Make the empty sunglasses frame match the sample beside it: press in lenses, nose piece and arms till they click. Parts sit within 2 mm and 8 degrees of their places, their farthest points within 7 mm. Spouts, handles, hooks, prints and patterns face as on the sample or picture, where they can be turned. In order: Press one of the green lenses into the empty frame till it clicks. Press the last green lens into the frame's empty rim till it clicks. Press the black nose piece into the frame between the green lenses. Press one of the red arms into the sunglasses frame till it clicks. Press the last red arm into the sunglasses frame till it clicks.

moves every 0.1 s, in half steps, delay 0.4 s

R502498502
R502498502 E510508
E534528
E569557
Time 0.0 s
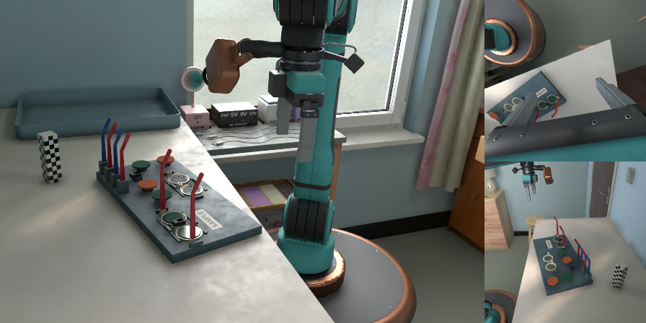C524 R525577434500600500521500402110

E602584
E625603
E631608
E619598
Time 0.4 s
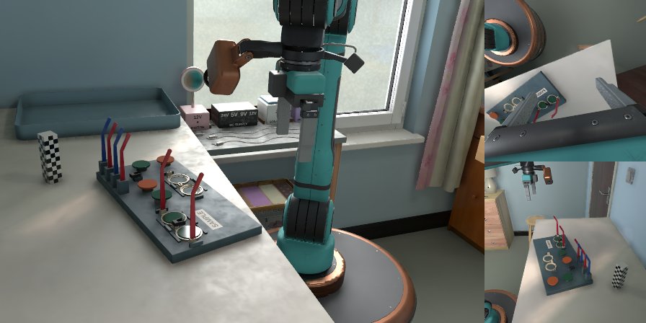C524 R525578434500600500521500402110

E590574
hold
hold
hold
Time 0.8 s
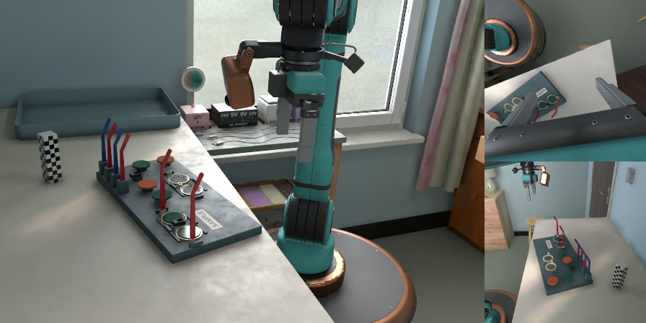C524 R525578434500600500521500402110

hold
hold
hold
hold
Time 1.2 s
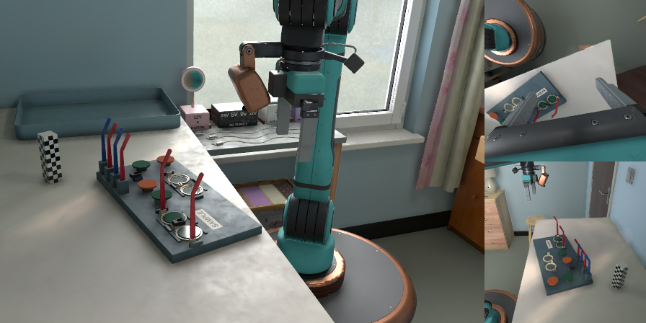C524 R525578434500600500521500402110

R491498512497498503500
R478498526496496507500
R452500551493492515500
R428500574491488523500
R406502595487484530500
R394502609485482535500
R388502614484482537500
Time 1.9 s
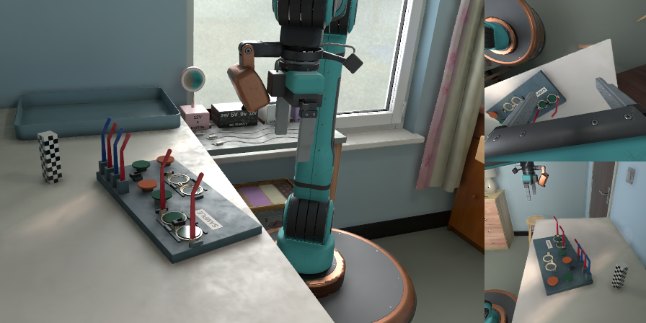C524 R524578435499600500522500402110

R385502618484480539500
R383504617484480541500
R383504617483480541500
R384504618484480541500
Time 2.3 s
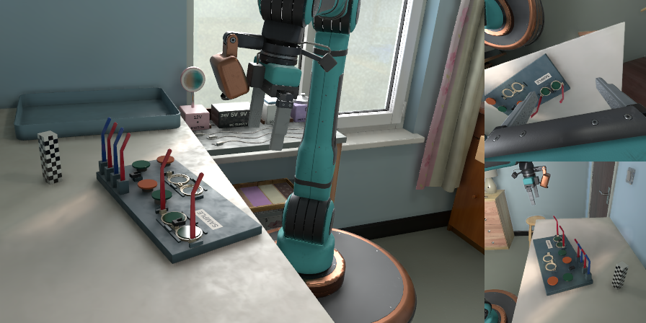C524 R513578445489599494528498404110

R384504618483482539500
R386506617484482539500
R389508614486484538500
R394508609486484535500
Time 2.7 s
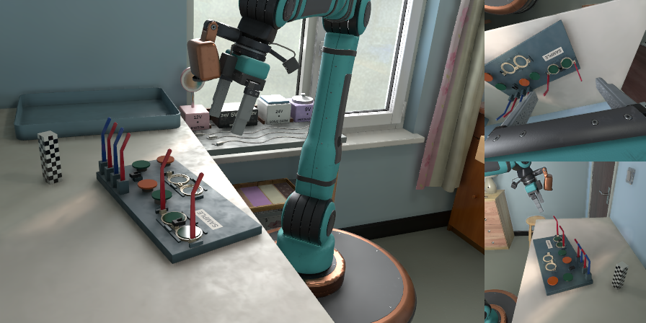C524 R493579465469593482540496408110

R400508602487484534500
R416506585490488529500
R438504565493492522500
R462502539496496514500
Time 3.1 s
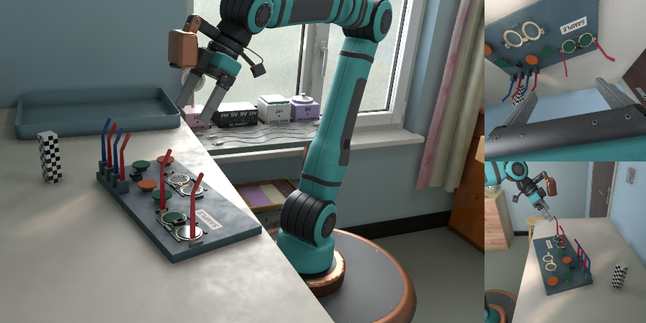C524 R478580480456585472548496413110

hold
hold
hold
hold
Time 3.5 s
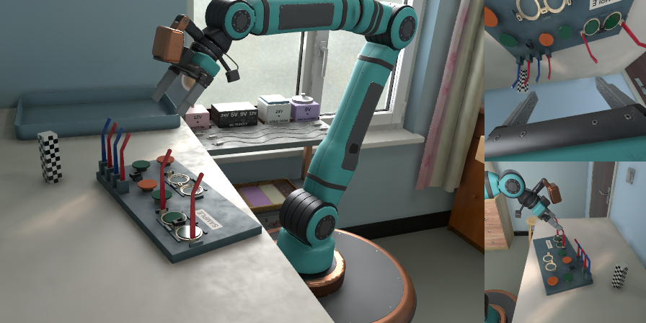C524 R462582496445574461556499417110

R502498501
hold
hold
hold
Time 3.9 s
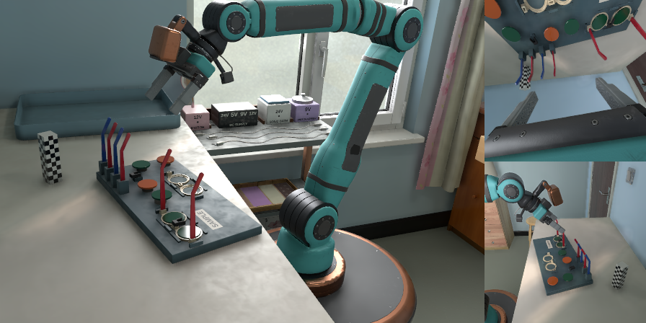C524 R460582498443572460557500418110

R504496501
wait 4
R501508496500498500460
R501522491500498500460
R501550484499494502460
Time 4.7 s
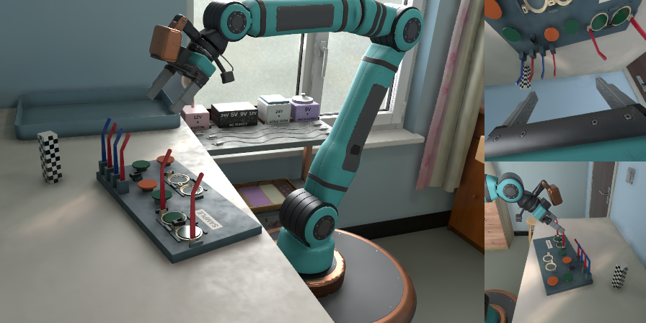C524 R460582498443572460557500418110

R503576475499492502470
R503602468499490502500
R504618461499488502500
R503628455498488503500
R504630455498486503500
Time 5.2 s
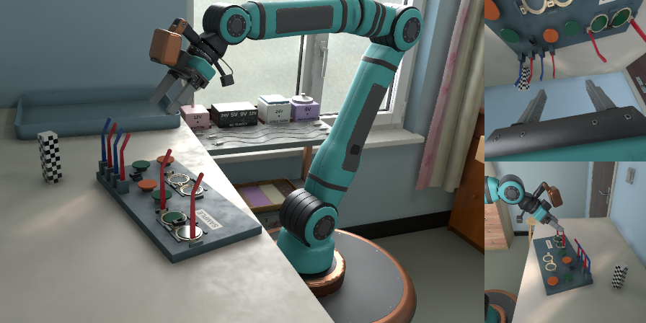C524 R460585497443572460558500418066

R505624458498488503500
R505612463499488502500
R505588470499490502500
R504562480
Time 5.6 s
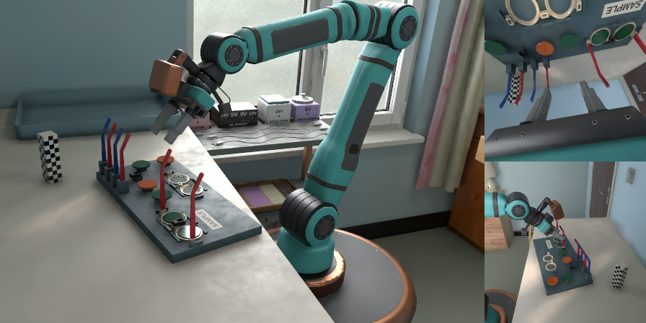C524 R460601492445571456562500422055

R502536489
hold
R501504499
hold
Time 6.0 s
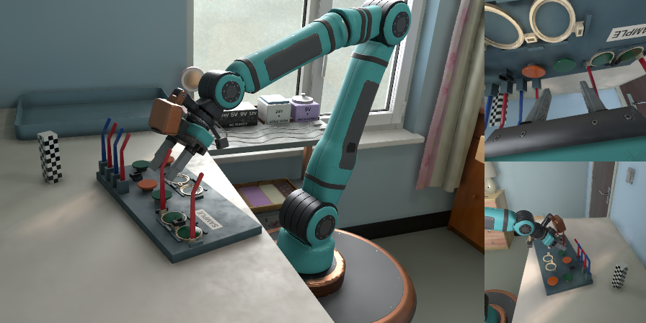C524 R460619486447570452567500426055

hold
R504510501
R504522501
R504526501
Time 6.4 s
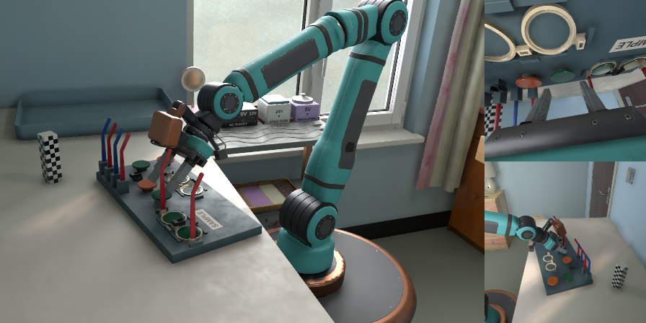C524 R460624484447570451568500427055

R503522500
hold
hold
R501502501
R501500501500500500483
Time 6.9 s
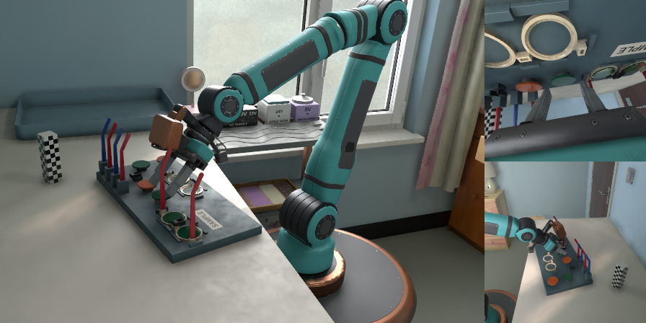C524 R461626484448570451568500427055

hold
hold
hold
hold
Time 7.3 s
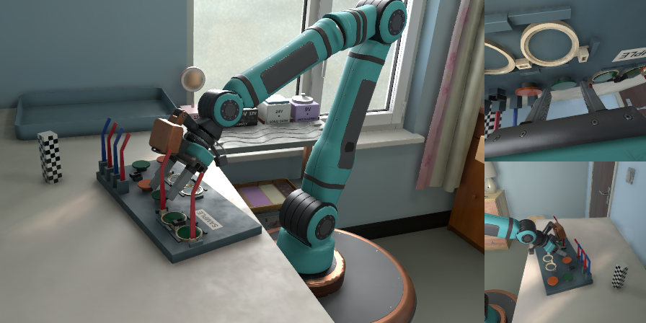C524 R461628484448570451568500427055

hold
R504486501
R510474507
R534468529
R558474549
R576488565
R577504567
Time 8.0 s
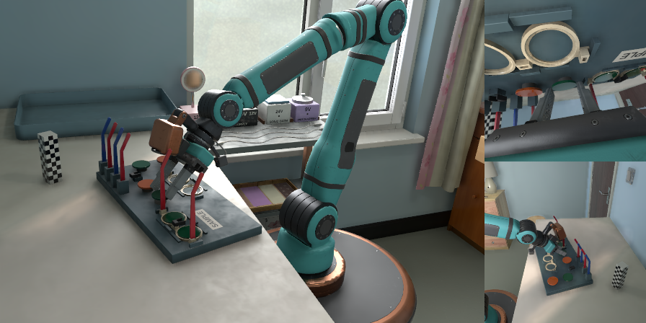C524 R461628484448570451568500427043

R563516553
R547522538
R526518522
hold
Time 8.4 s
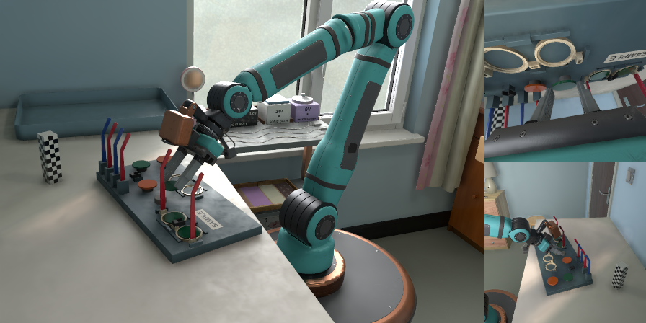C524 R467624490447569451568500427043

hold
hold
hold
hold
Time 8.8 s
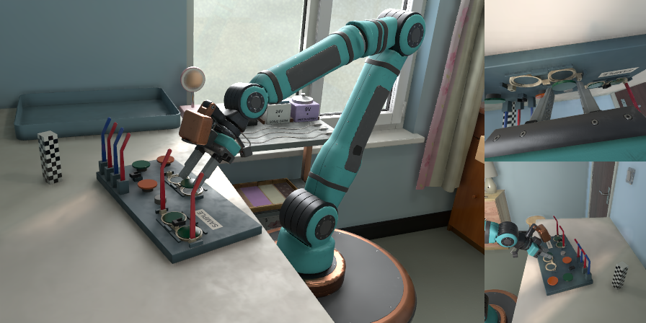C524 R476627497447569451568500427043

R501506499
R500510497
R500514497
R499512499
R500508500
R500504500500500500510
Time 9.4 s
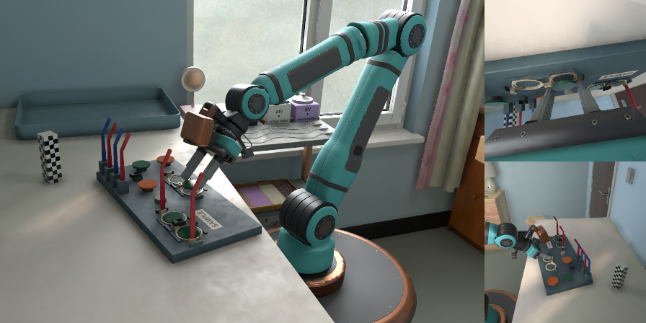C524 R476628497448570451568500427043

R503500500500500500505
hold
hold
R500498500
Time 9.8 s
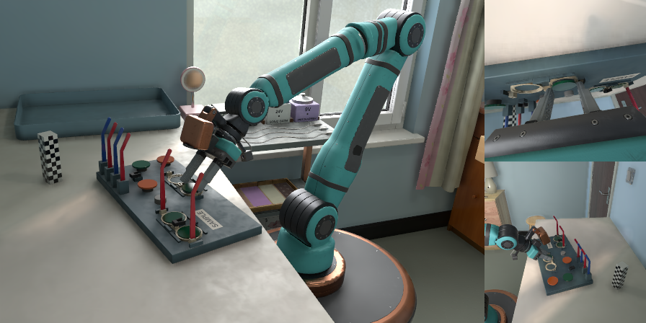C524 R476630497448570451568500427043

R500492500
R500486500
hold
hold
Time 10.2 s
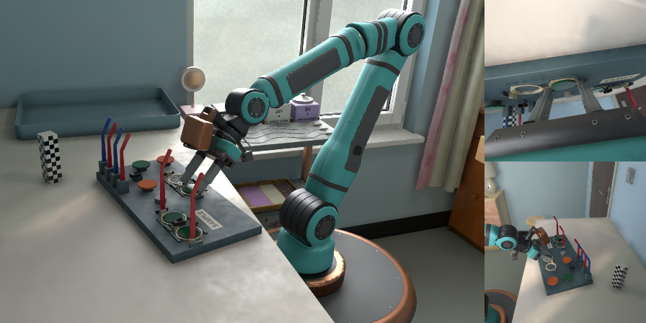C524 R476630497448570451568500427048

hold
hold
hold
hold
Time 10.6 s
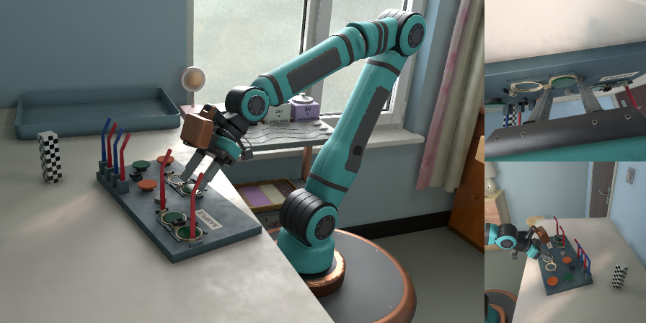C524 R476629497448570451568500427048

R500498500
R499498499
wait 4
R500498500500500500477
hold
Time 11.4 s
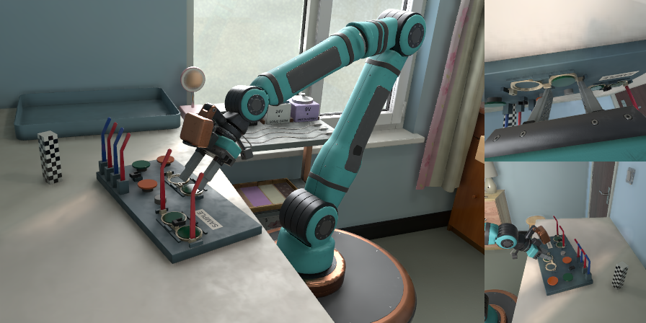C524 R476629497448570451568500427048

hold
hold
R501500499
R500504497
R500510497
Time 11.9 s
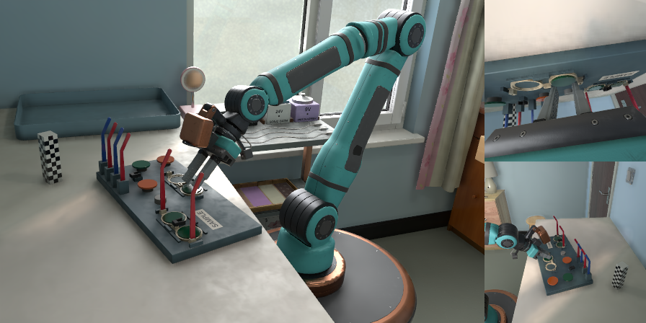C524 R476629497448570451568500427025

R497518497501500499500
R497522497503500497500
R497528497504500496500
R497534497
R498540496505500494500
R498542496
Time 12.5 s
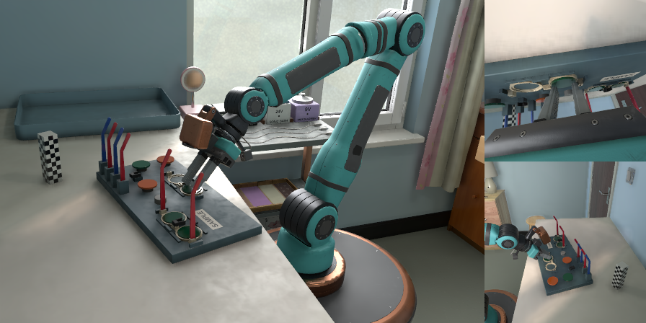C524 R476630497448570451568500427025

hold
hold
R496540496
hold
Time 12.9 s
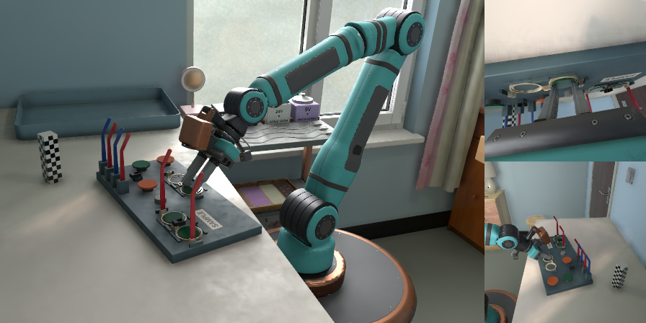C524 R475630497448570451568500427025

hold
hold
R499516499503500497500
R501496501500500500500
R501482501
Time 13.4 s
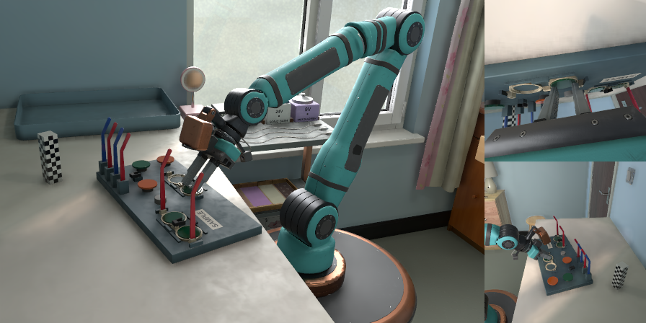C524 R475630497447570451568500427025

R496470504
R477458519501506499500
R452458540501512499529
R422470561500520500500
R401486578500524500500
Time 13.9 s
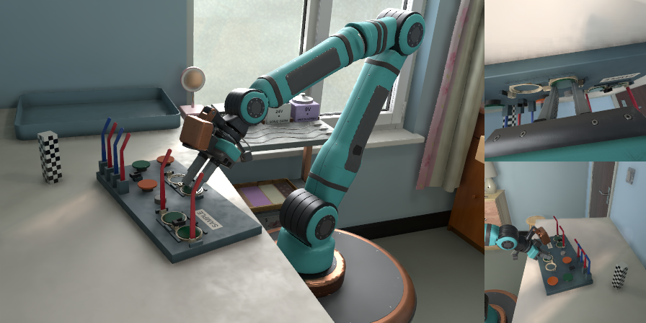C524 R476630497447569451568500427025

R386496587500528500500
R382500593500530500500
R388502591502530501500
R397502582502528501500
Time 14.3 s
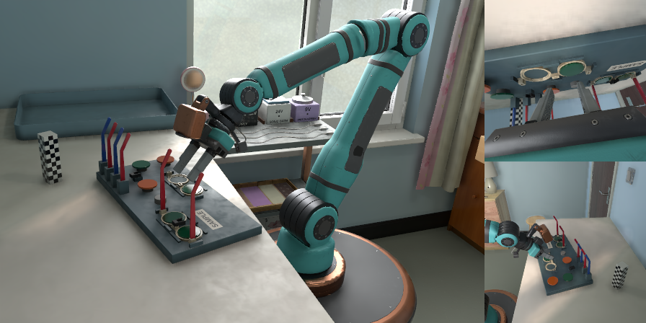C524 R470624501446570453565500424054

R421502566502522501500
R442502547502516501500
R466500529
hold
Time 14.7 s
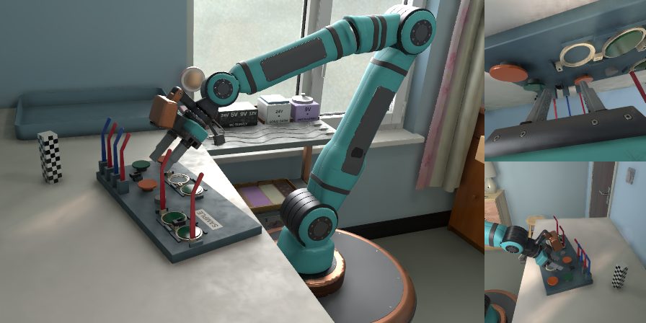C524 R453624514440570461553499415054

hold
hold
hold
R502498501
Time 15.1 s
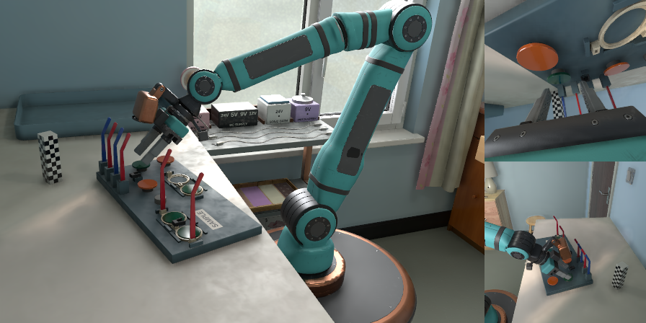C524 R442624523436570468545499411054

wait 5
R504508502
R504518502
R504524502
R502520501
R502512501
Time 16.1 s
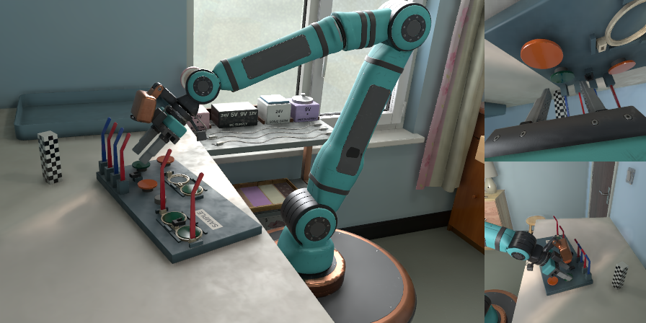C524 R441624523436570468544500410054

hold
hold
hold
R502498501500500500484
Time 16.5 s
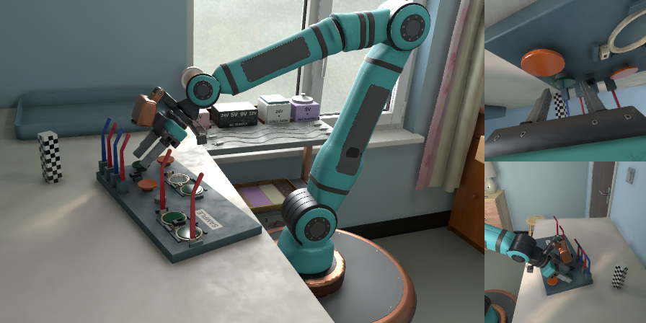C524 R441627524436570468544500410054

hold
hold
hold
hold
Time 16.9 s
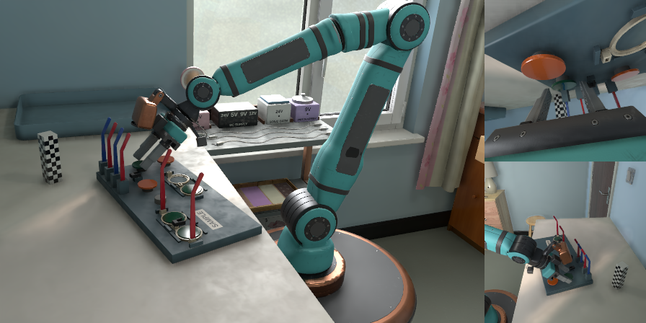C524 R441628524436570468544500410054

hold
R503488499
R511476496
R535470484
R564470469
R592480454499500502500
R609490446
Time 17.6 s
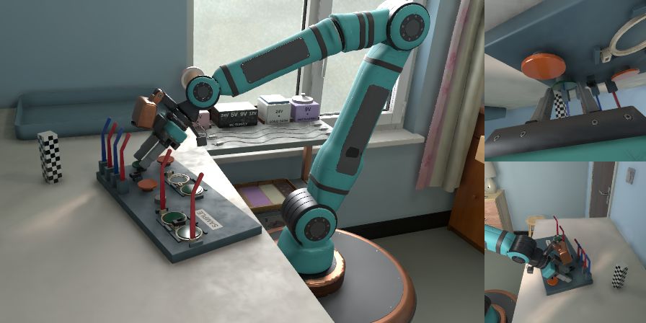C524 R441628524436570468544500410043

R606504447
R593512454
R570520465
R548520474
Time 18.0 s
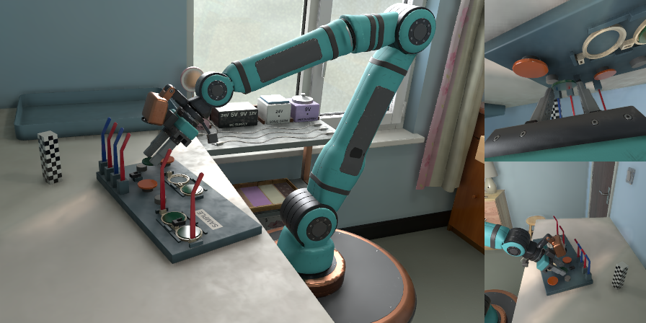C524 R451624519435570469544500410043

R528516485
hold
hold
R503500499
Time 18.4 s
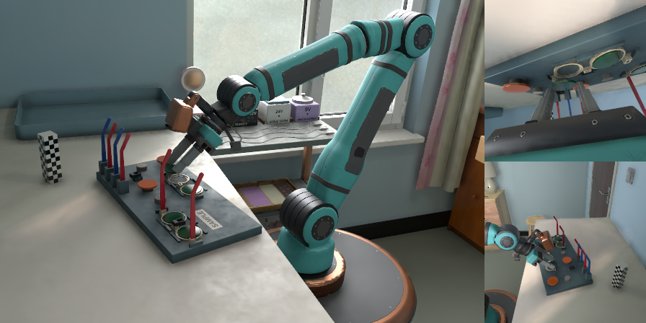C524 R464626512435569469544500410043

hold
hold
R500506500
R500512500
R500516500
